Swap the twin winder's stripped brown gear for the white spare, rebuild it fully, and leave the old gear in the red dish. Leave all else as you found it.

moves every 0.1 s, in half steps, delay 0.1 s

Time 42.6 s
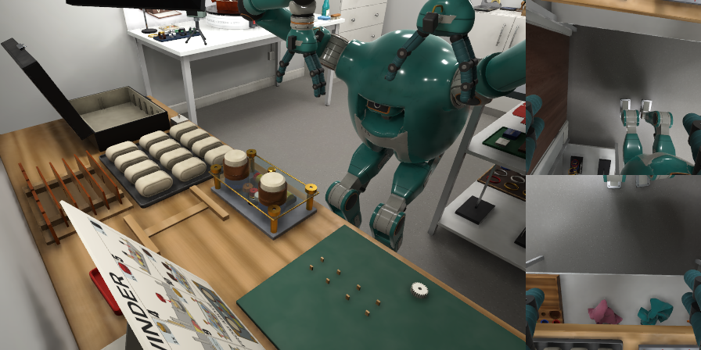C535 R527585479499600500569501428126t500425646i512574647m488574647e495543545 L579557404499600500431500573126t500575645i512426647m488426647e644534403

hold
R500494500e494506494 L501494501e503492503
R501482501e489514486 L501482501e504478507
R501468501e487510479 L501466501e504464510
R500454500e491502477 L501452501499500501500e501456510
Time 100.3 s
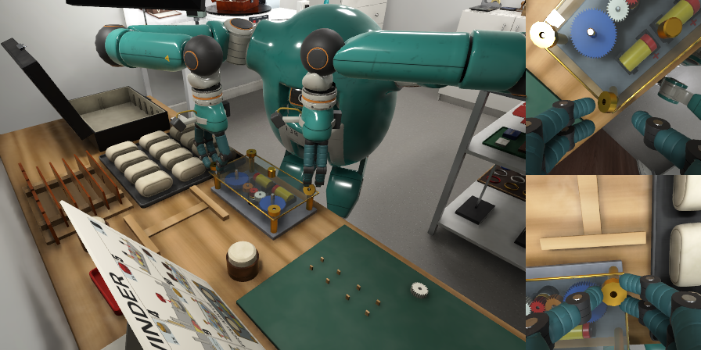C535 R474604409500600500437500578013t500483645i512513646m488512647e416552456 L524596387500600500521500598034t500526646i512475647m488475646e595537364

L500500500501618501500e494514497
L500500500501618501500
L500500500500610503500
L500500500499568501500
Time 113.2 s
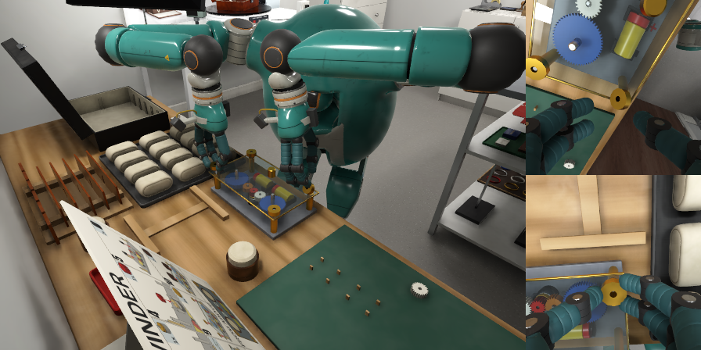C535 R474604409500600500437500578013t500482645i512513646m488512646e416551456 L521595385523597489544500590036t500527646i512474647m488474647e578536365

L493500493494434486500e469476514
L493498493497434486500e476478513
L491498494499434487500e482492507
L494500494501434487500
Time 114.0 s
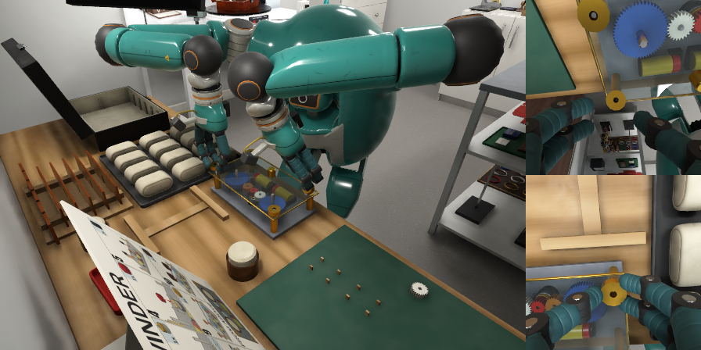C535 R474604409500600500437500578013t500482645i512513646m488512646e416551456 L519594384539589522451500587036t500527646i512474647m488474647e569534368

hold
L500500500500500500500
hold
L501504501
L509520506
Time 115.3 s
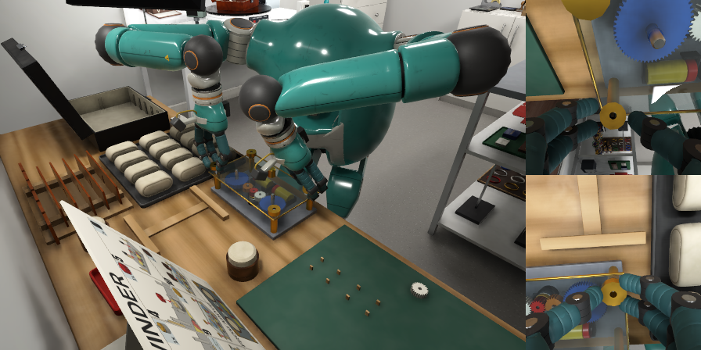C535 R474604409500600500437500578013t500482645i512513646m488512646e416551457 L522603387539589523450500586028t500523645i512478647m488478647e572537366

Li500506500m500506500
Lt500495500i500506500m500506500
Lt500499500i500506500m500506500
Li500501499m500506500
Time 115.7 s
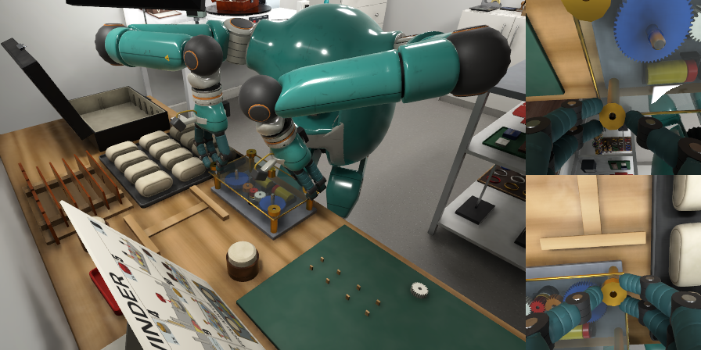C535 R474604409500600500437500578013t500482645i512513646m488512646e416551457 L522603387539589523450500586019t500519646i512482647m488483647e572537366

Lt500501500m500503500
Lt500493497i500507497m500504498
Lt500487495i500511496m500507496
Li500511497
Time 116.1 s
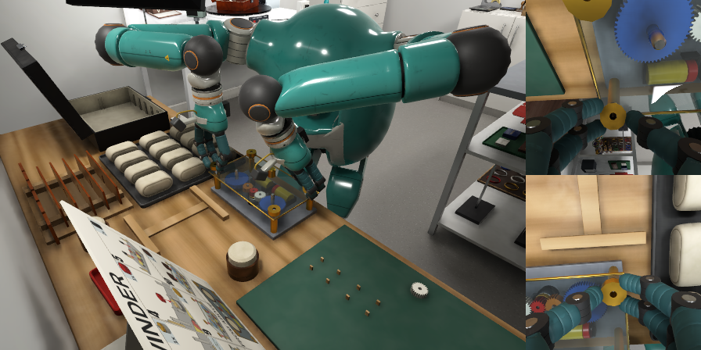C535 R474604409500600500437500578013t500482645i512513646m488512646e416551457 L522603387539589523450500586017t500519646i512483647m488486647e572537366

Li500512496m500509496
Lt500489496i500513496m500511496
Lt500488496i500515495m500512496
Lt500487495m500513495
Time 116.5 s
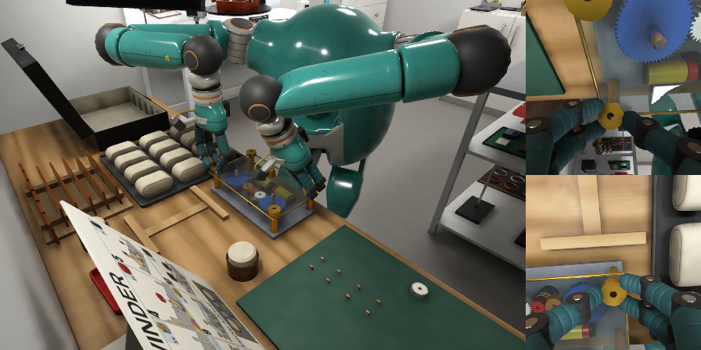C535 R474604409500600500437500578013t500482645i512513646m488512646e416551457 L522603387539589523449500586014t500515644i512483647m488486647e572537366

hold
L499500501t500488495i500515494
L496490499
L490478496
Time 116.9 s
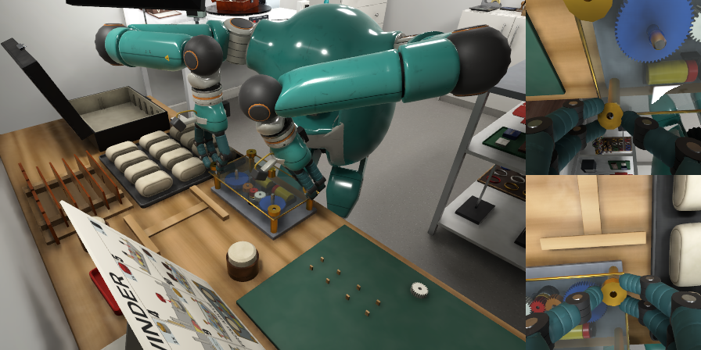C535 R474604409500600500437500578013t500482645i512513646m488512646e416551457 L522603387539589523449500586013t500515644i512483647m488486647e572537366

L490466493t500491496i500508497m500512495
L491462494t500493498i500506498m500510496
L496474496
L499490499
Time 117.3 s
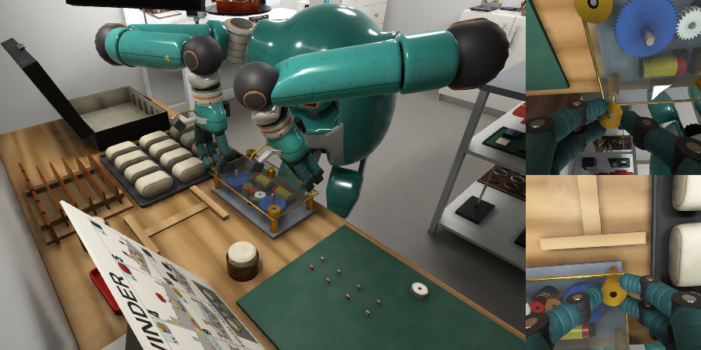C535 R474604409500600500437500578013t500482645i512513646m488512646e416551457 L520597386539589523450500586011t500515644i512487646m488486647e571534367

hold
hold
R500488500 L511502489493500507500
R499474499500506500500 L522502477486500517500
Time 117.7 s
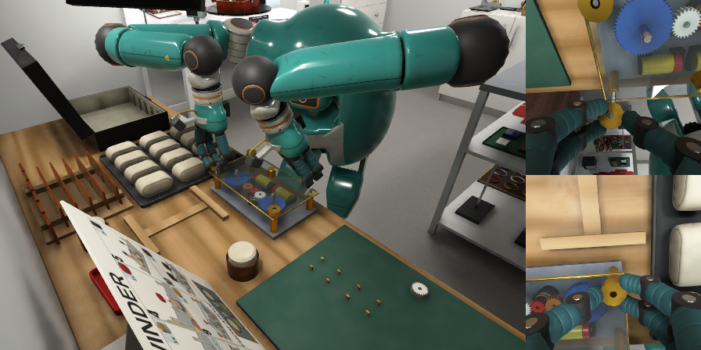C535 R474604409500600500437500578013t500482645i512513646m488512646e416551457 L520596385539589523450500586012t500515645i512487646m488486647e571534367

R496470484500536500500 L534502469479500524500
R490474470501570501500 L539504460475500528500
R486482458501594501500 L541504456473500530500
R483488446500604500500 L542506454473500530500e599490508
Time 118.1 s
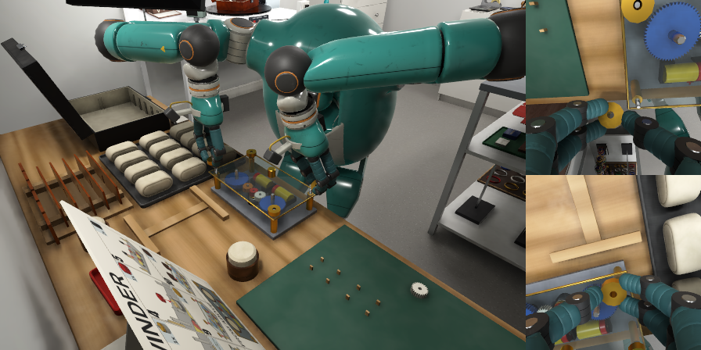C535 R472599406500600500459500591013t500482645i512513646m488512646e417549455 L526596378524597509449504586012t500515645i512487646m488486647e586532366

R481494439500608500500 L542514457475502528500
R478498436500610500500e518490476 L538524462473502530500
R478500434500610500500e522488474 L532540470473500530500
R478500434500610500500 L524552481473500530500
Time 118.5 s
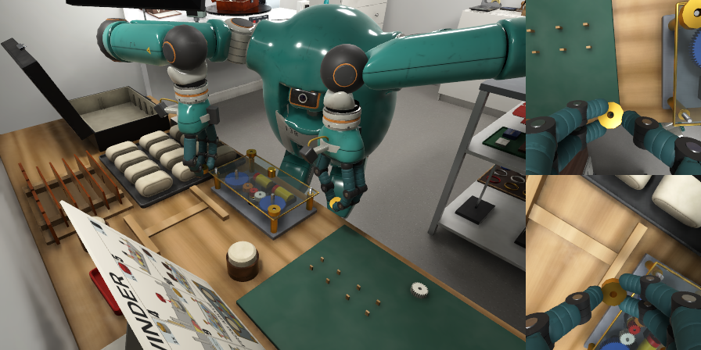C535 R468598393500600500537500593013t500482645i512513646m488512646e421547450 L534600368502599489448510585012t500515645i512487646m488486647e607532368

R478500436501610501500 L513556493475500528500
R478500436501610501500 L507552501478500526500t500491497i500505499m500510496
R477500435499610501500e532494464 L503540503486500517500
R477502435499610501500e535490464 L501530501
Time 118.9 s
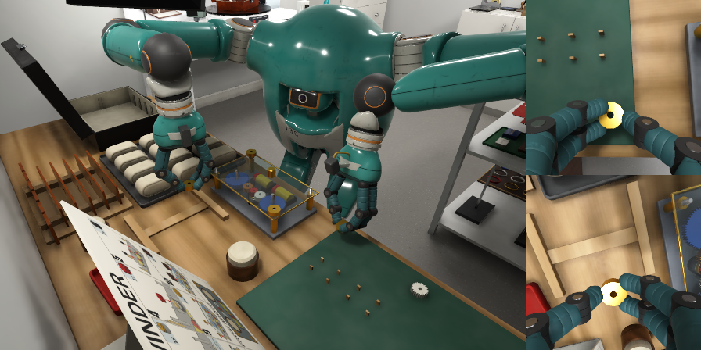C535 R463597379500600501593499537013t500482645i512513646m488512646e426547443 L537611366481594470445515582012t500515645i512487646m488486647e619538370

R478508436500610500500 L500524500i500505498
R481518439500610500500 L500518500
R484534451500610500500 L500508500
R488550463500610500500
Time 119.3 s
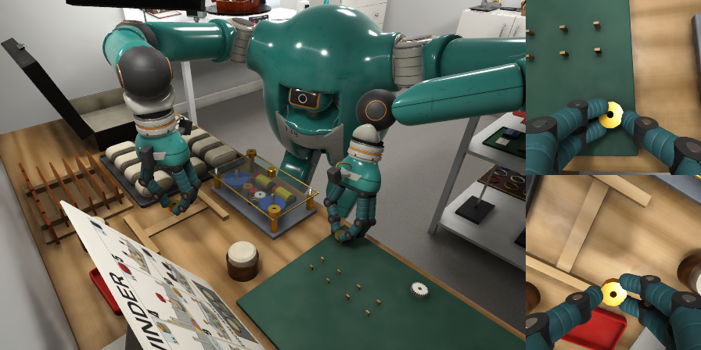C535 R459599365500600500590500457013t500482645i512513646m488512646e434547436 L537616366478592468445515582011t500515645i512487647m488486647e620541369

R491556477501610501500e513522490 Lt500490496i500506498m500512495
R497556492501610501500e504518496 Lt500489495i500507497m500513495
R499550499499602501500e497518497 Lt500487494i500508497m500514494
R500544500500588500500e496518501
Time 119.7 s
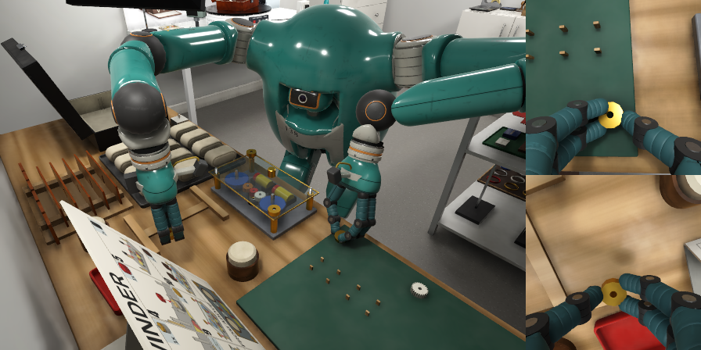C535 R457611360500600501531501405013t500482645i512513646m488512646e438552432 L537616366478592468445515582011t500515645i512487647m488486646e620541369

R499534501500552500500 Lt500490496i500507497m500513495
R500526500500518500500 Lt500489495i500509496m500514494
R500522500
R500520500 Lt500490496i500507497m500513494
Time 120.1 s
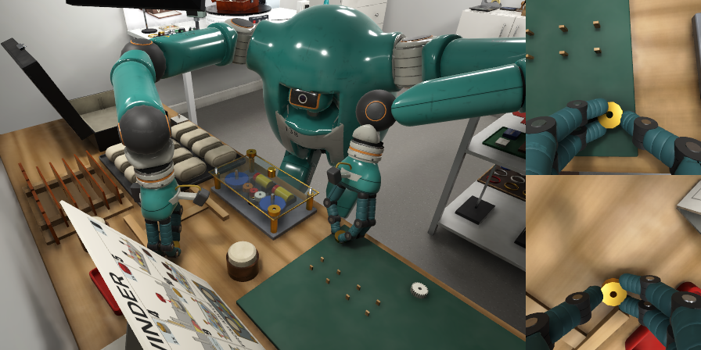C535 R457618360500600500490500401013t500482645i512513646m488512646e437555432 L537616366478592468445515582011t500514644i512487647m488486646e620541369

R500512500 Lt500489496i500508497m500514494
Lt500488495
hold
hold
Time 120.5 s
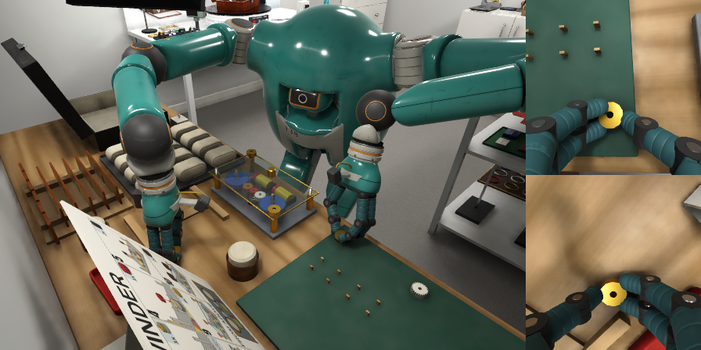C535 R457621360500600500490500400013t500482645i512513646m488512646e437557432 L537616366478592468445515582011t500515644i512487646m488487646e620541369

Rt500510496i500491496m500493497 Lt500494498i500504499m500507498
Rt500500501i500499500m500499500 Lt500501500i500501500m500501500
Rt500499500i500501500m500501500 Lt500502500i500498500m500499500
Rt500498500i500503500m500503500 Lt500503500i500497500m500498500
Rt500497500i500504500m500504500 Lt500503500i500495500m500496499
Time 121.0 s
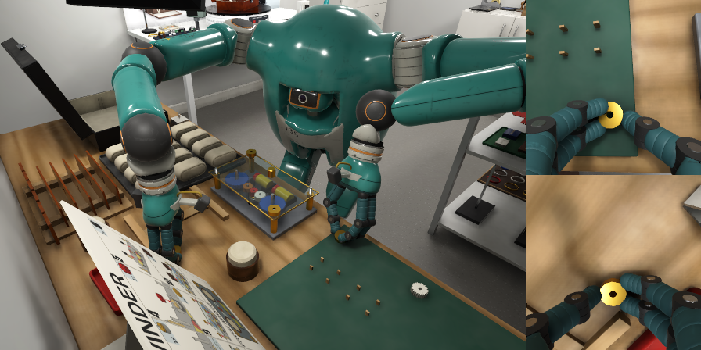C535 R457621360500600500490500400016t500481646i512515647m488513647e437557432 L537616366478592468445515582013t500516645i512487646m488485647e620541369

Rt500492500i500510500m500512500 Lt500509500i500489500m500491499
Rt500490500i500511500m500513500 Lt500512501i500488500m500489500
Rt500490500i500508500m500513500 Lt500514501i500492500m500492500
Rt500493500i500505500m500510500 Lt500513502m500497501
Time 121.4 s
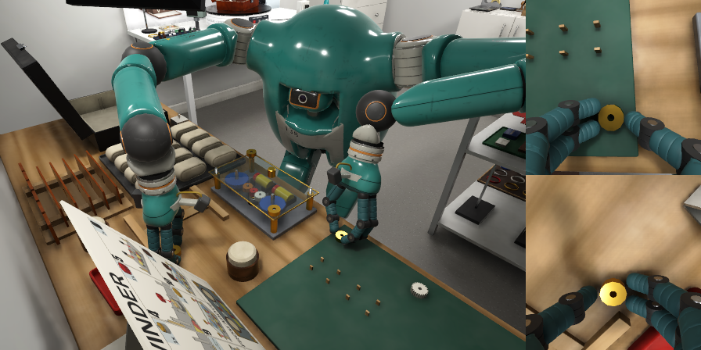C535 R457621360500600500490500400030t500474645i512522646m488521646e437557432 L537616366479592468445515582025t500521644i512478646m488478646e620541369

Rt500499500 Lt500505501
Rt500503499i500499500m500499500 Lt500497500
Rt500513497i500491498m500490498 L499498499t500495500
R500500500t500520494i500485496m500483496
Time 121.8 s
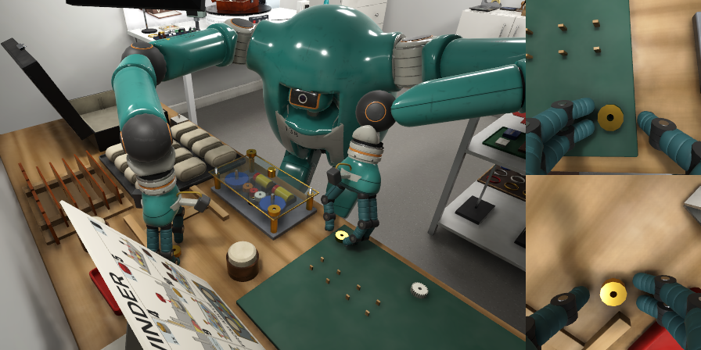C535 R457621360500600500490500400041t500470645i512526646m488529646e437557432 L537616366479592468445515582039t500530645i512475646m488475647e619541369

Rt500520493i500484495m500483495 Lt500498500
R500486500t500494503i500506502m500504502
R500462500t500488504i500511503m500509503
R500434500500502500500t500486505i500513503m500511504 L500484500500502500500
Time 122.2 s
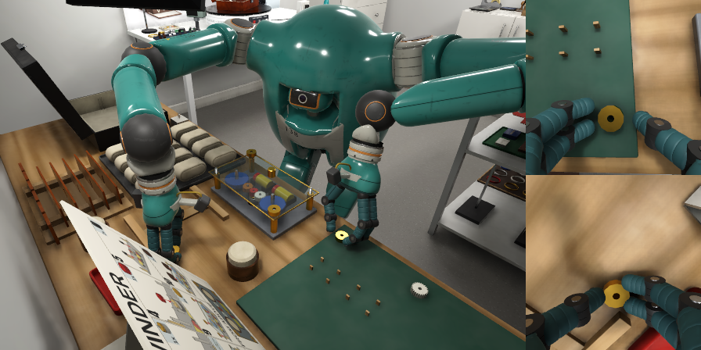C535 R457620360500600500490500400016t500483642i512516644m488517644e437556432 L537616365479592468445515582035t500527645i512475646m488475647e619541369

R501412501t500494501i500506501m500505501 L500460500503508500500
R511408520500502500500t500499500i500501500m500501500e492448514 L493436499508518494500e507466513
R529422551500504500500t500502500i500498500e472450531 L479418499514530489500e489458509
R542448578500504500500t500502500m500499500e458462543 L448422505515540484500
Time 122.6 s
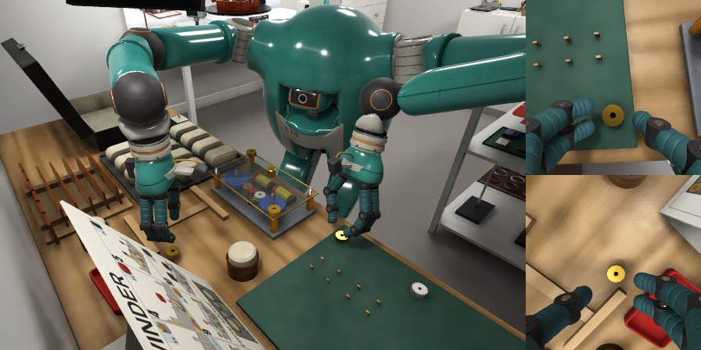C535 R458604362500600500489500401038t500472646i512527647m488526647e437548433 L537609366478594472450514586035t500527645i512475646m488475647e621537371

R549478593500504500500 L415448512515544482500
R553492597501504499500 L393474515515546479500
R554502599503506500500 L391492516514546477500
R556500600e476486533 L404498515511544480500
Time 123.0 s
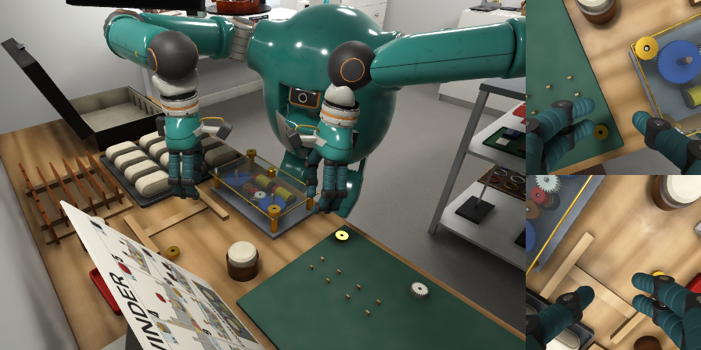C535 R468596380500600499486499401035t500473646i512525647m488525647e428542443 L521597368486598490481507598035t500527645i512475646m488475647e603531367

R557500601501504499500e478482534 L427500512508544480500
R557500601501506499500 L453500507506534483500
R556502600 L479500504503518491500
R556502597501504499500
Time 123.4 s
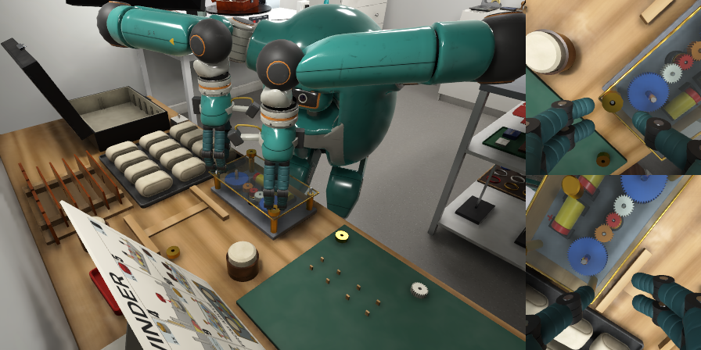C535 R480596402500600499482499402035t500474646i512525647m488525647e423539450 L505596372499600500512500599035t500527645i512475646m488475647e579533366

R553502592501504499500
R544506577503506500500
R531512556e507488496
R519514532501504499500e507494496
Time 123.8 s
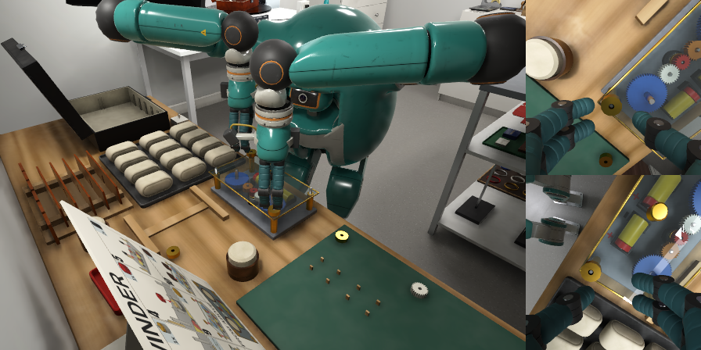C535 R491597422500600499479499402035t500474646i512525647m488525647e423537452 L504596372500600500515500599035t500527645i512475646m488475647e578533366

R509508514
hold
hold
hold
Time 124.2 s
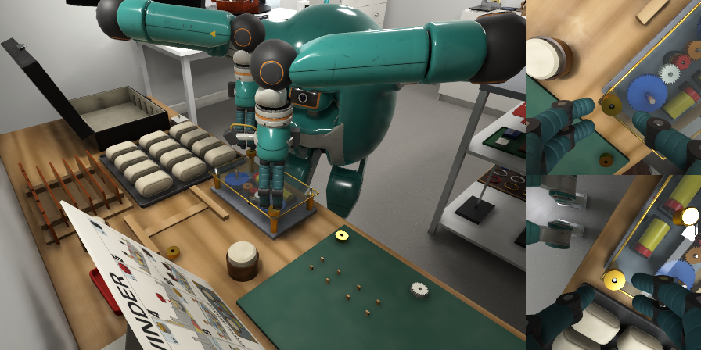C535 R493599426500600500477500403034t500474646i512525647m488525647e423536451 L504596372500600500515500599035t500527645i512475646m488475647e578533366

R500510497500546500500 L501510499500548500500e499506499
R500520497500594500500 L503522497500596500500e500518494
R501526499500614500500 L501530499501614501500e500528492
R500528500500616500500t500505500i500495500m500496500 L500528500501616501500t500496500i500504500m500505500e500530492
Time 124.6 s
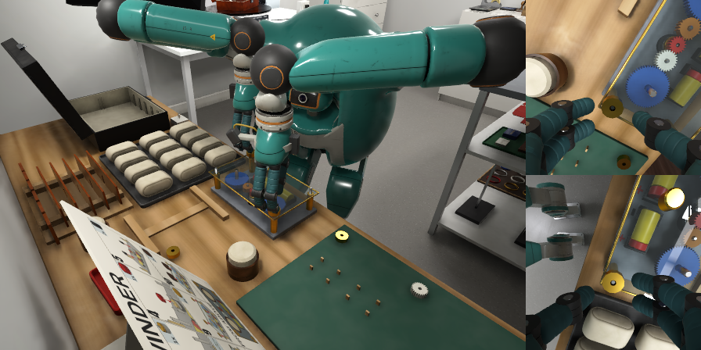C535 R493601426500600500446500416034t500474646i512525647m488525647e423536451 L504599371500600500547500588035t500527645i512475646m488475647e578535366

R500526500500616500500t500506500m500495500 L501526501500618500500t500495500i500505500m500506500e499528493
R500518500500608500500i500494500m500495500 L500518500500610500500m500506500e501516496
R500508500500568500500t500506500i500494500m500495500 L500510500500568500500t500495500i500505500m500506499
R500502500500526500500t500506500i500495500m500495500 L500504500500524500500t500495500i500505500m500506499
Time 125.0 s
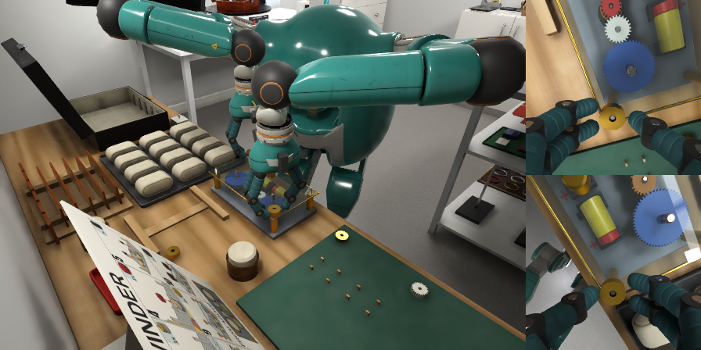C535 R493606426500600500401500483025t500479646i512521647m488521647e424535451 L505604371500600500597500524026t500522645i512478646m488480647e578540364

Rt500501500i500494500m500495500 Lt500495500i500505500m500506500
Ri500494500m500495500 L500500500t500500501i500505500
Ri500499500m500495500 Lt500501500i500505500m500499500
Rm500495500 Li500505500m500499499
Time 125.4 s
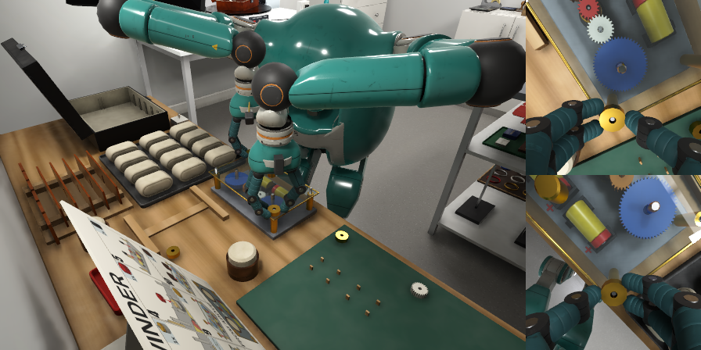C535 R494606426500600500400500495019t500480646i512515647m488516647e424534451 L505604371500600500599500513018t500519646i512484646m488484647e578540364

R500500500500492500500m500497499 L500502500500492500500i500505500
R500500500500452500500t500510496i500492497m500494497 L500500500500452500500t500494498i500502499m500506498
R500500500500408500500t500517493i500487495m500490495 L501500499500408500500t500486495i500508497m500512497
R500500500500386500500t500512496i500491497m500494498 L501500499500388500500t500479491i500513493m500517494
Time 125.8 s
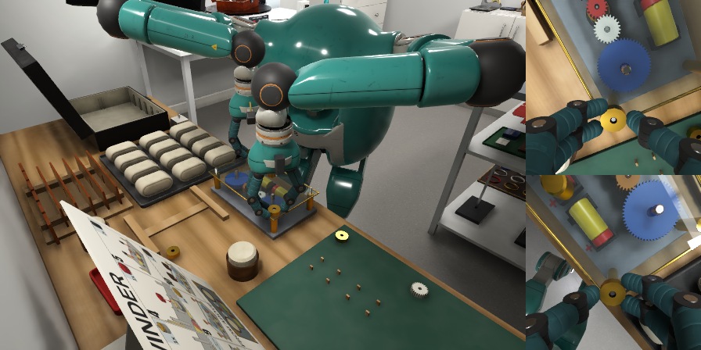C535 R493606426500600500402500480017t500480646i512515647m488513647e424535451 L504604371500600500596500528017t500520646i512487647m488483646e578540364

R500500500500382500500t500512496i500491497m500493498e497512497 L501500499499382499500t500479491i500515493m500517494e497484506
R500500500500380500500t500514495i500490497m500491497 L501500499499380499500i500515493
R499500499500382500500t500515494i500489496m500490496 L501500499499382499500
R499500499500382500500t500515494i500488496 L501500499500382500500e501484504
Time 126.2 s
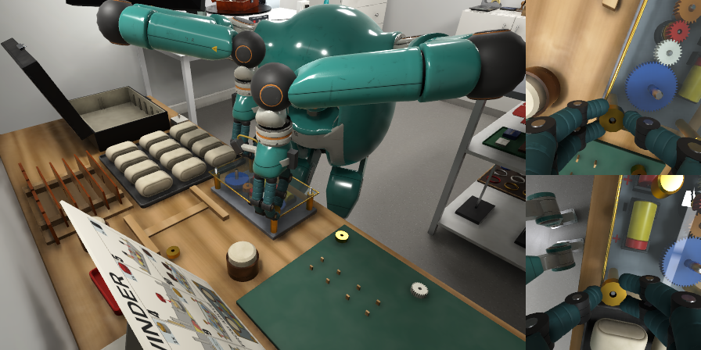C535 R493606426500600500451500413014t500482645i512513646m488512646e423538450 L504604371500600500542500591013t500517645i512488646m488486646e578538365

R500500500500382500500t500517493i500487495m500489495 L501500499500382500500m500516493
R500500500500380500500t500519492i500486494m500487495e500510497 L503500497499382499500
R499500499500380500500t500520491i500484493m500486494 L504500499499382499500
R499500499500380500500 L503500500499380499500e496480507
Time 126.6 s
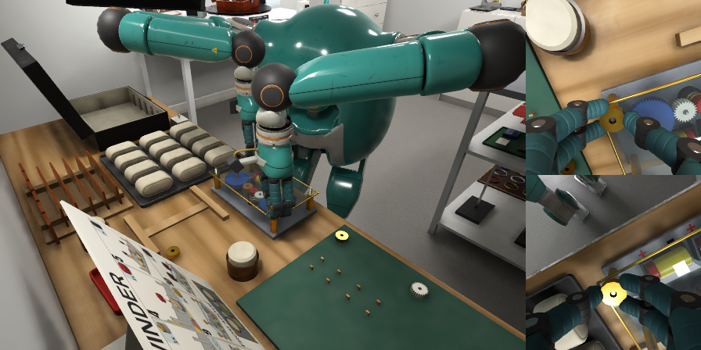C535 R493606426500600500535500406013t500482645i512513647m488512646e423542449 L504604371500600500458500591013t500517645i512488646m488486646e578535366

R500500500500382500500t500520491 L503500500499380499500
R500500500500382500500e500508497 L503498500499382499500
R500500500500380500500 L503500500500382500500
R500500500500380500500m500485493 L503500500500382500500e499482507
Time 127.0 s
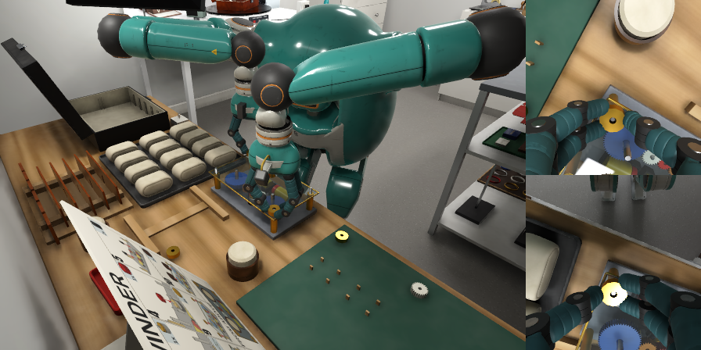C535 R493606426500600500595500467013t500483645i512513646m488512646e422545449 L504604371500600500403500526013t500517645i512488646m488486646e577531367

R500500500500382500500 L503498500499382499500
R499500501500382500500 L503498500499382499500
R499500501500382500500e499510499 L503500500500382500500e497474511
R499500501500380500500 L503498500500380500500
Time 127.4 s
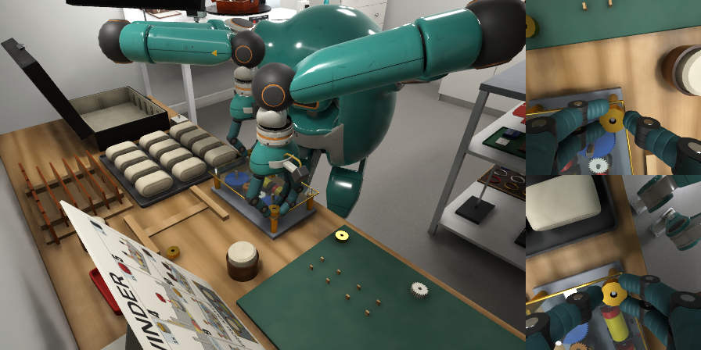C535 R494606426500600500586500552013t500483645i512513646m488512646e422548448 L504604371500600500418500443013t500517645i512488646m488486646e577527369

R499500501500380500500 L503498500499382499500
R499500501500380500500e499512499 L501500499499382499500
R499500501499382501500 L501498499499382499500
R497500500500382500500 L501498499500380500500
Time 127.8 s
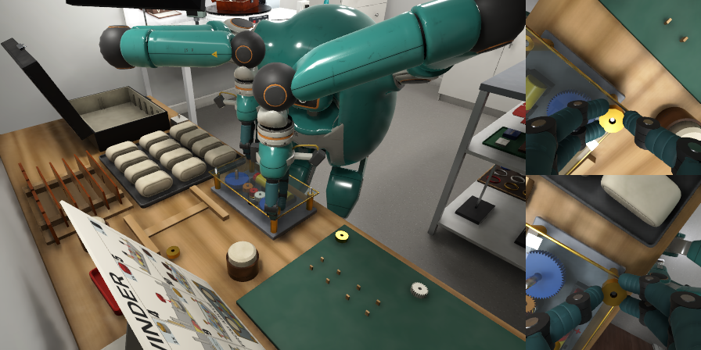C535 R494606426500600500515500599013t500483645i512513646m488512646e422551448 L504604371500600500490500400013t500517645i512488646m488486646e575522371

R497500500500380500500t500515494i500488495m500489495e496510501 L500498497500380500500t500485494i500511496m500513495
R497500500500380500500t500505499i500496499m500496499 L500498497500382500500t500495499i500504499m500505499
R497500500500388500500t500499500i500501500m500501500 L500498497499390499500t500501500i500500499m500499500e486472520
R499500499500430500500t500498500i500502500m500502500 L501498496499430499500t500502500i500499500m500498500
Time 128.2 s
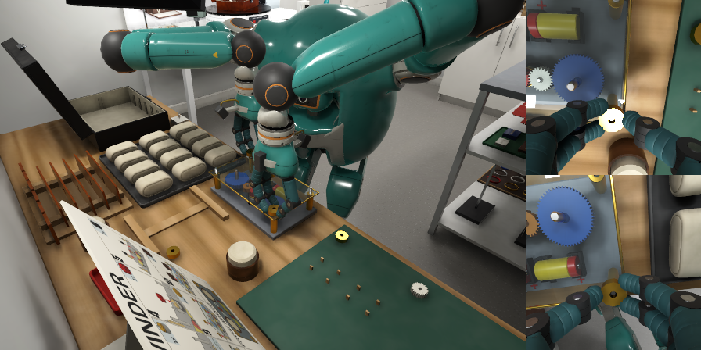C535 R494606426500600500433500574014t500482646i512513646m488512646e422553447 L504604372500600500570501429014t500517645i512487646m488485647e574518374

R499500499500474500500t500498499i500504500m500504500 L500500494500472500500t500504499i500498499m500498499
Rt500497499i500504500m500505500 L499500496t500505499i500497499m500497499
R500500500500508500500t500496499i500507500m500508500 L500500497500508500500t500504500i500494499m500495499
R500496500500550500500 L499496499500552500500i500494500m500496500
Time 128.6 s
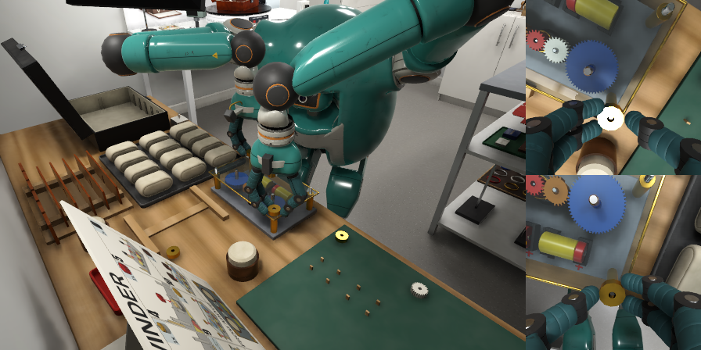C535 R493606426500600500413500550020t500478645i512516647m488516646e422554447 L505604371500600501589500455021t500520645i512483646m488482646e573515376

R500494500500594500500t500500501m500504500 L500494500500596500500t500501501i500495501
R500494500500616500500e497478506 L501496501500616500500i500498501
R500498500500620500500 L500498503500620500500
R500500500500620500500 L499500501501620501500i500501500e506520489
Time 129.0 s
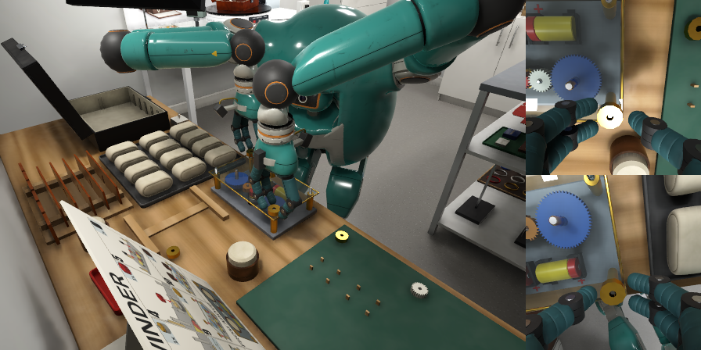C535 R493605426500600500454500589028t500476646i512521647m488522646e422552448 L505603371500600500550500413028t500523645i512477647m488479646e575519373

R500500500500618500500 L499500501501620501500
R500500500500620500500 L500500500500620500500
R501500501500620500500e504482501 L500500500500620500500
R500500500500620500500 L499500501500620500500
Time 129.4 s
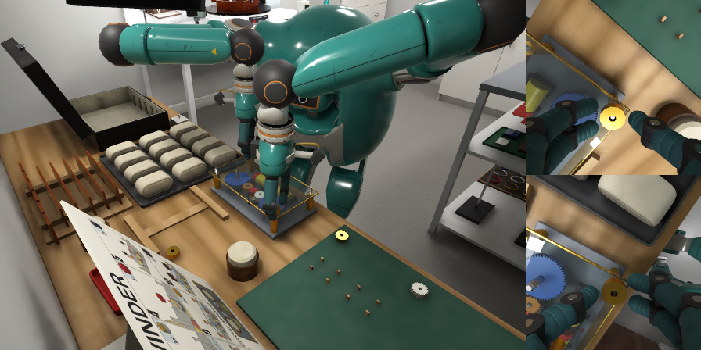C535 R493605426500600500540500592027t500477646i512522647m488522646e422549448 L505603371500600500464500407028t500523646i512478647m488478646e576524370

R500498500500620500500 L499500501500620500500
R500500500500620500500 L500502500501620499500e503520491
R501500499500620500500 L500500500503620500500
R500500500500620500500e503482503 L499500501501620501500e503514494
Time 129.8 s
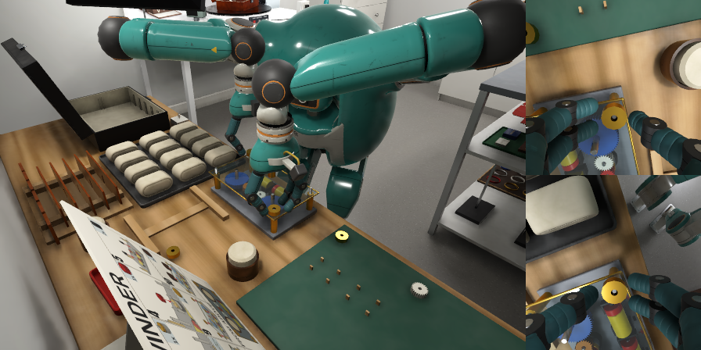C535 R493605426500600499596500527027t500477646i512522647m488522646e422546449 L505603371500600500405500469028t500523646i512478647m488478646e577528368

R500500500500620500500 L500500500501620501500
R500500500500620500500 L500500500501620501500
R500500500501620499500e501482504 L500502500500620500500e503516494
R500500500501620499500 L500502500500620500500
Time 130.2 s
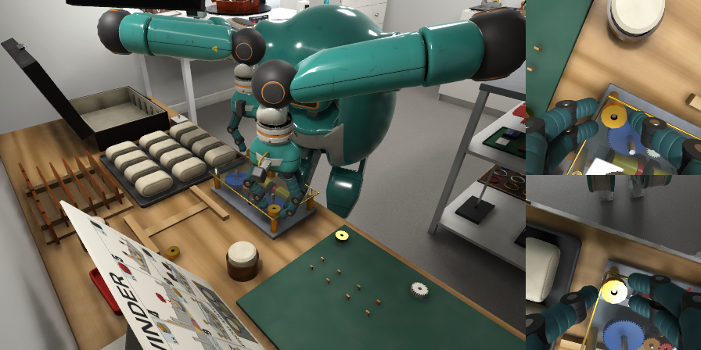C535 R493605426500600500582500442027t500477646i512522647m488522646e423543449 L504603371500600500416500554028t500523646i512478647m488478646e578532367

R500500500500618500500 L499500501501620501500
R500500500500618500500 L500500500501620501500e504512496
R500500500500620500500 L500500500501620501500
R500500500500620500500 L500502503500620500500
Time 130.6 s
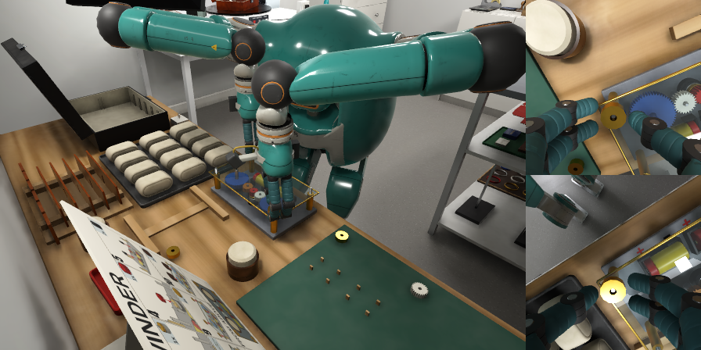C535 R493605426500600500508500400027t500477646i512522647m488522646e423539450 L504603371500600500488500599028t500523646i512478647m488478646e578536365

R500504500500620500500t500505499i500496500m500497500e507482501 L500504500500620500500t500496500i500505500m500503501
R500504500500620500500t500506499i500495500m500496500 L500504500501620501500t500495500m500504501
R500504500500612500500t500506500m500496500 L500504500501612501500t500495500i500505500m500504500e503510497
R499504499500572500500t500499500i500495500m500496500 L500504500500572500500t500498500i500505500m500506500
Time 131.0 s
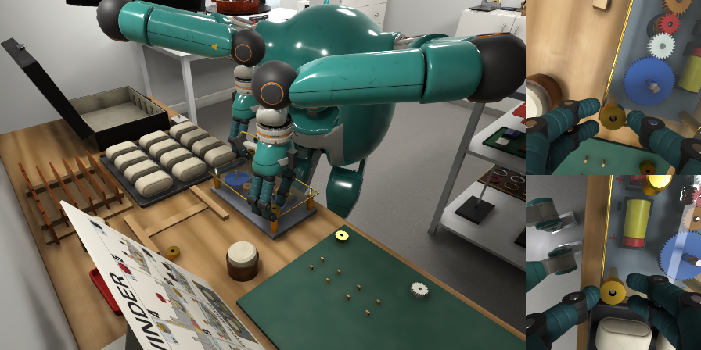C535 R493606426500600500428500431023t500480646i512519647m488520646e424536450 L504604371500600500569500572023t500520646i512481647m488480647e579539364

Rt500499500i500495500m500496500 Lt500501500i500505500m500506500
R499500499500504500500i500495500m500496500 L499500499500504500500i500506500
Ri500495500m500496500 Lt500495499i500503499m500503499
Ri500498500m500496500 Lt500485495i500507497m500507497
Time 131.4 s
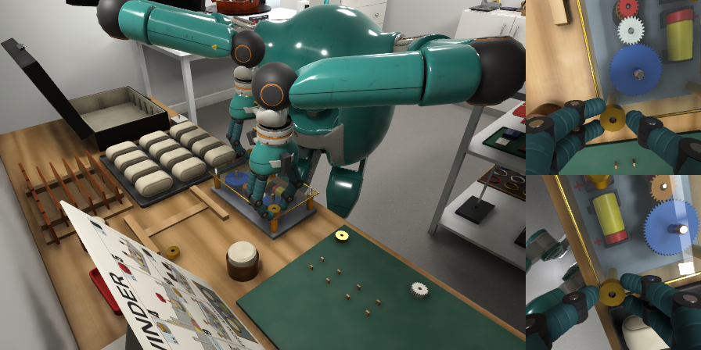C535 R493606426500600500410500457019t500479646i512514647m488515646e424535451 L504604371500600500589500546018t500520646i512485647m488485647e578540364

Ri500500499m500495500 Lt500478491i500513494m500513494
Rt500509497i500494497m500495498 Lt500478489i500515493m500515493
R503500500t500516494i500488495m500490496 Lt500478490i500516493m500516493
Rt500517493i500487495m500490495
